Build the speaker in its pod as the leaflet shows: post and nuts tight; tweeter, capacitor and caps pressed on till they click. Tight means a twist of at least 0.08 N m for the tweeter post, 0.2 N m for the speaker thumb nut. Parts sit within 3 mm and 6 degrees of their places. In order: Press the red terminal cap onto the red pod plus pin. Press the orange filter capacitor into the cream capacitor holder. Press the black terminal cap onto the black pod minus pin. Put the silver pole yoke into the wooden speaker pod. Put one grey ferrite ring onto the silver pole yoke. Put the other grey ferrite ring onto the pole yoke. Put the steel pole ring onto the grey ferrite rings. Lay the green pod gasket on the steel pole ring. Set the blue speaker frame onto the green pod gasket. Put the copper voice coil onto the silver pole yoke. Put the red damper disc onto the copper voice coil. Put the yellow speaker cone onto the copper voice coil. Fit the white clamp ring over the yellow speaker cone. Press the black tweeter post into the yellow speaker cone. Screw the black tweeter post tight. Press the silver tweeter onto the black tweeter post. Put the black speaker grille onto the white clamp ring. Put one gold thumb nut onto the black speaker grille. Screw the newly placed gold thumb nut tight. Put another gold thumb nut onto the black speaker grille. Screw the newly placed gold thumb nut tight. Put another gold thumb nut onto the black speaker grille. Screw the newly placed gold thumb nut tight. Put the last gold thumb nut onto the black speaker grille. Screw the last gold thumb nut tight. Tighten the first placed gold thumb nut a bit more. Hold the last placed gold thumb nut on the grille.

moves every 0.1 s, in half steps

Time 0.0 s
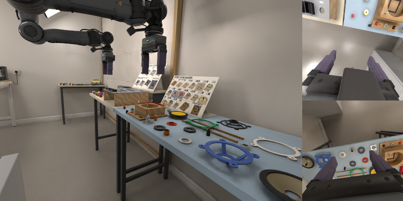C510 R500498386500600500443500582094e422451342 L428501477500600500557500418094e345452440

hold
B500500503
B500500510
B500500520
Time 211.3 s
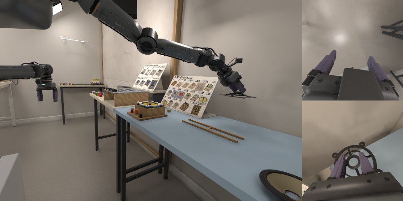C510 R621514438574564519525500403040e493459423 L320551486500600500600500500094e304503397

R500460500e500460498 L502460500e500460500
R500460500e500460498 L500460500e500460500
R500458500e500458500 L500458500e500460500
R500460500e500458500 L500460500e500460500
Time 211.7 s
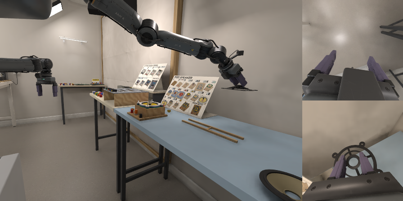C510 R621505438574564519525500403040e493450423 L320541486500600500600500500094e304494397

R500464500e502460498 L500464500e500460500
R500472500e503460492 L500474500e500460498
R500482500e503474494 L500484500e500474498
Re500490498
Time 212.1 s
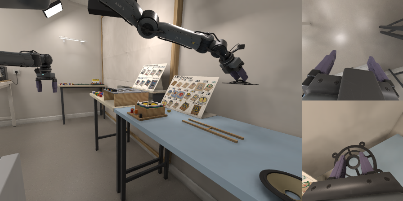C510 R621499438574564519525500403040e493442422 L320535486500600500600500500094e304486397

L500498498
hold
L500498500
hold
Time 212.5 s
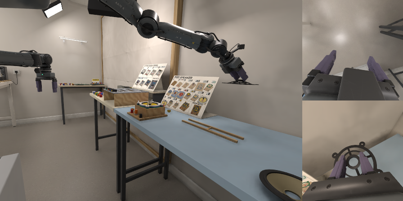C510 R621499438574564519525500403040e493442422 L320535486500600500600500500094e304486397

R498500502500498500500
R487502504498494502500
R472506508495490505500
R447514514492482511500
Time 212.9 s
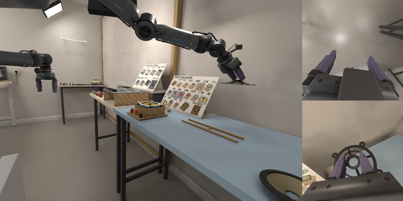C510 R618499439572566521529499404040e490444424 L320535486500600500600500500094e304486397

R421522522488472514500
R404526527485464516500
R398528530487462516500
R398528530490460514500e440554506
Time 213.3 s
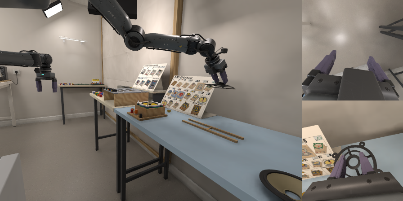C510 R595505445555577532555494417040e477455430 L320535486500600500600500500094e304486397

R396528529491458515500
R394528529494456513500
R394526529496454512500
R394526529496454512500
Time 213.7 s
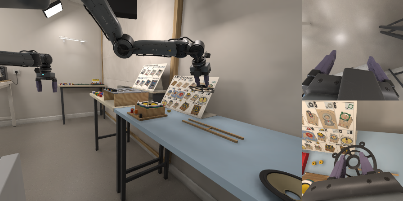C510 R571511452535583543580497440040e464465431 L320535486500600500600500500094e304486397

R394526529498456510500
R396524529503456509500
R394524529507456507500
R394524529507454505500
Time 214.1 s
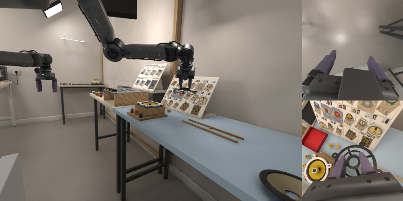C510 R551516457517583553594502466040e451469433 L320535486500600500600500500094e304486397

R394524529509454506500
R396522529513456504500
R396522529516458503500
R394522529516458501500
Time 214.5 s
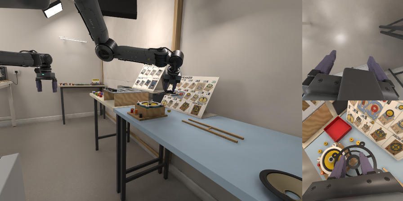C510 R527521464496578562600506500040e440469438 L320535486500600500600500500094e304486397

R394522529518458501500
R400520528520462501500
R409520525520466499500
R426520520518472499500e478484521
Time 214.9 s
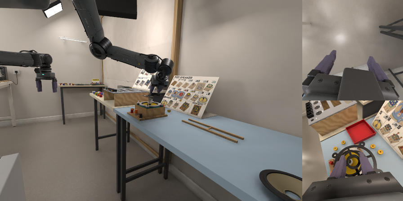C510 R503526470475568569595502532040e430466444 L320535486500600500600500500094e304486397

R445522513514480500500e490488514
R470518507508488499500
R489516502
R500514500
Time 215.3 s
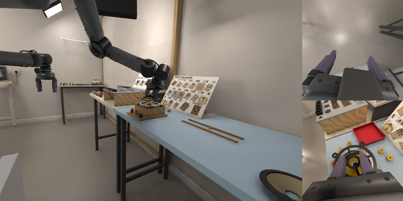C510 R497530472470564571592500539040e429465446 L320535486500600500600500500094e304486397

R502512500
hold
hold
R500500500
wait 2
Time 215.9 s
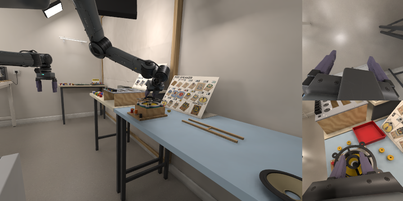C510 R497532472470564571592500539040e429465445 L320535486500600500600500500094e304486397

R500502500500502500500
R502502498
R502502498500504500500
R502504498
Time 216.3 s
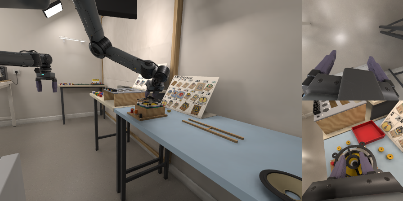C510 R497532471472564571593500537040e429465445 L320535486500600500600500500094e304486397

R502504500500504500500
R502506500
R500508500
R500510500
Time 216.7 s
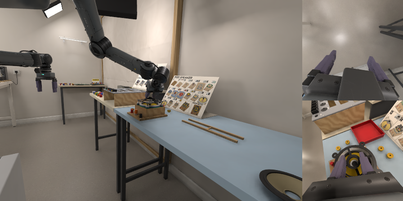C510 R498534471473564572593500535040e429465445 L320535486500600500600500500094e304486397

R500510500
R500510500500502500500
R500510500
R500510500
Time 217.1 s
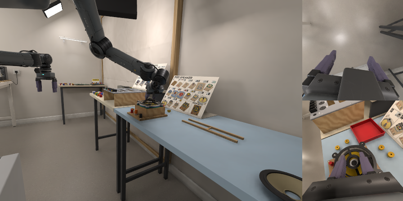C510 R498536472473564572594500535040e430465445 L320535486500600500600500500094e304486397

R500510500
R500508500
R500504500
hold
hold
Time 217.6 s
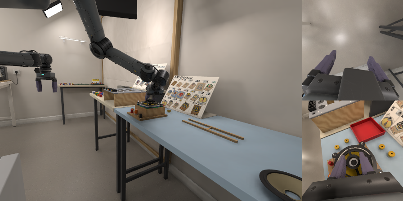C510 R498537472473564572594500535040e430465444 L320535486500600500600500500094e304486397

R500502500502500500510
R500502500502500500509
hold
hold
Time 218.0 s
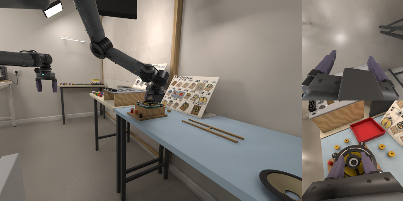C510 R498538472473564572594500535050e431465444 L320535486500600500600500500094e304486397

hold
hold
R500494500
R500480498
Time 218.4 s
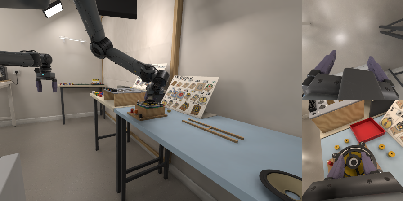C510 R498538472473563572594500535049e431465445 L320535486500600500600500500094e304486397

R500464500
R500450502500498500500
R498446502501494494493
R495458503503486484500
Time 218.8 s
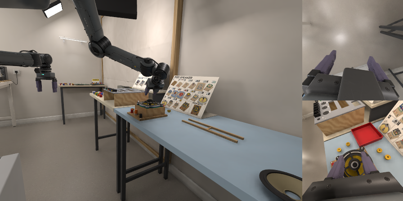C510 R498529471473564572593499535049e428463447 L320535486500600500600500500094e304486397

R491478507503474470500
R487494508505462456500
R484504510506452448500
R484508510507446444500
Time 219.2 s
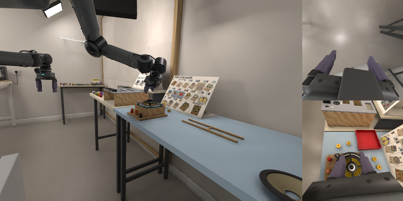C510 R495525473475570567574470560042e422463447 L320535486500600500600500500094e304486397

R482510511507444444500
R482510511507442444500
R482510511507440446500
R482510509505440448500
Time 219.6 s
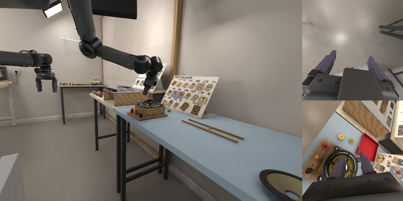C510 R491527476477577560522445580042e416466443 L320535486500600500600500500094e304486397

R484508510504438450500e485516477
R482508509504438452500e492518476
R484510512504436454500e493520470
R482510509503434456500
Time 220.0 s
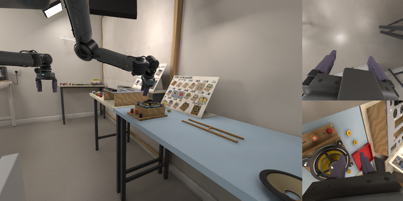C510 R487529478481584551461446574042e413470437 L320535486500600500600500500094e304486397

R482508509503434458500
R482510511501432460500
R484510512501430460500
R484508510500430462500
